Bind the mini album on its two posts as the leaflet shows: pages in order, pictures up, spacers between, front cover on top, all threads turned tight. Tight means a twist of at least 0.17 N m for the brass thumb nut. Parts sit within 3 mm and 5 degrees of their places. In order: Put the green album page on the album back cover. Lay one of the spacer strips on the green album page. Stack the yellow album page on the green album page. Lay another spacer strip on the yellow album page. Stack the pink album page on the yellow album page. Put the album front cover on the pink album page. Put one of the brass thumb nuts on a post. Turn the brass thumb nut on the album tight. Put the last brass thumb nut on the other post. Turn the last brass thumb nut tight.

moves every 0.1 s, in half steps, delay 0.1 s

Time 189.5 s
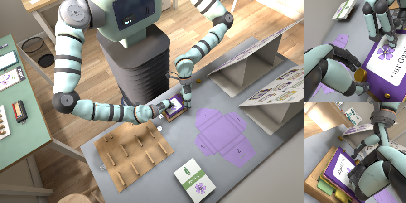C560 R505697350537591521579458545000t518537568i514542605m505537563e413626324 L525696356499600501468499595033t513483605i520438605m506437605e570640431

L500498503500414497500t500495500i500504500m500504500
L500498503502436496500t500495500i500504500m500504500
L500500503502464496500t499500500i500504500m500504500
L500500503i500504500m500504500
Li500504500m500504500
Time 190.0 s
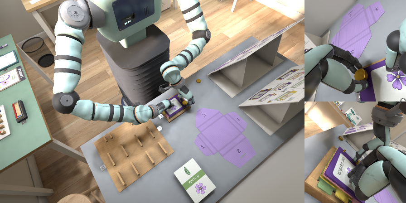C560 R505698350537591521579458545000t518537568i514543605m505537563e413626324 L525696356500600500415499553023t512479605i520444605m506443605e549656429

Li500504500m500504500
Lt501500500i500505500m500504500
L500498503500516500500i500499500m500505500
L500498503500538500500t501495499i499501499m500501499e555466500
L500498503500566500500t501490498i499503499m500502499
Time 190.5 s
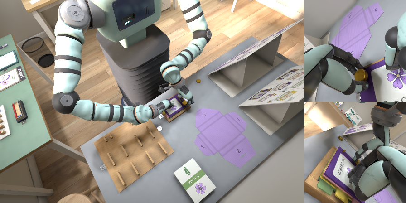C560 R505698350537591521579457545000t518537568i514543605m505537563e413626324 L525696356501600500420500559020t512480605i520447606m506448606e551655429

L499498501501588501500i499505499
L499498501501600501500t500491498m500503499e593414505
L498498504500604503500i499506498m500504498
L498498504503606503500t501490498i499507498
L498498504503606503500m499505498e547402477
